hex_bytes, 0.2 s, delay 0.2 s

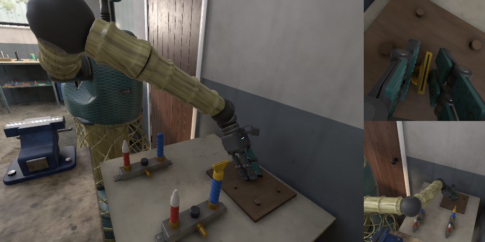R 253 389 461, 44 77 -45, -72 0 -70, 24. Base. Camera 434, 2 41 91, 100 -5 0

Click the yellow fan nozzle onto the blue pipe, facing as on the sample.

83781974E800800800FEE800800800
